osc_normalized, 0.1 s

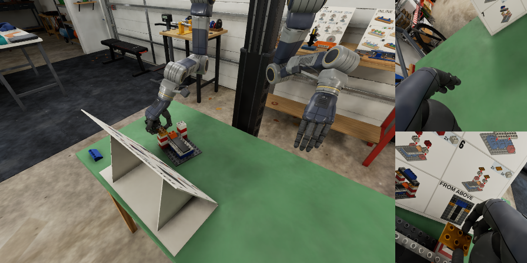R 512 -83 86, 1 8 -100, 98 -22 -1, 16, tips 17 25 107, 17 67 108, 6 45 62, -10 43 56, -22 42 51. L 289 371 164, 0 0 -100, -99 -11 0, 96, tips 15 12 123, 21 -106 124, 4 -106 125, -13 -107 122, -28 -104 102. Base. Camera 855 416 563, -58 -51 -63, -65 76 -2

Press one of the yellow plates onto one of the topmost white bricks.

[0.002, 0.001, -0.005, 0.004, -0.002, -0.005, 0.98, 0.000, 0.000, 0.000, 0.000, 0.000, 0.000, 0.000, 0.000, 0.000, 0.000, 0.000, 0.000, 0.000, 0.000, 0.000, 0.000, 0.000, 0.000, 0.000, 0.000, 0.000, -1.00, 0.000, 0.000, 0.000, 0.000, 0.000, 0.000, 0.000, 0.000, 0.000, 0.000, 0.000, 0.000, 0.000, 0.000, 0.000, 0.000, 0.000, 0.000]
